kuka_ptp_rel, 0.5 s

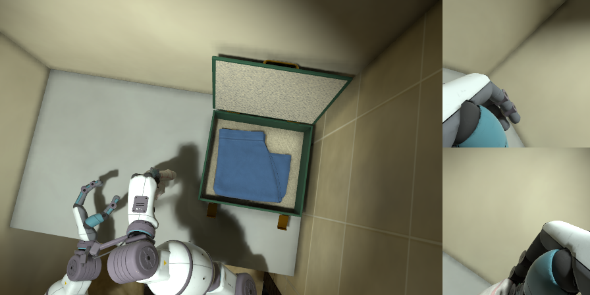R joints 46 17 -27 124 3 -104 35, 666 -101 442, 31 -2 -95, 95 -10 31, 0, tips 21 47 155, 30 65 155, 5 61 155. L joints 6 23 -25 116 -34 -37 136, 644 101 229, 75 -64 -18, -65 -76 0, 61, tips 22 -17 153, 30 -99 154, 6 -98 155. Torso joints 568. Base. Camera 622 -302 1330, 15 0 -99, -2 -100 0

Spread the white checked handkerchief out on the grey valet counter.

R: PTP_REL {A1 0.14, A2 -0.17, A3 -0.27, A4 -0.17, A5 -0.21, A6 -0.07, A7 0.04}
R: GRIP(0.1)
L: PTP_REL {A1 -0.03, A2 0.13, A3 0.13, A4 -0.08, A5 0.15, A6 0.16, A7 0.13}
SET_base({forward -6.5, left -38.0, turn_left 0.00})
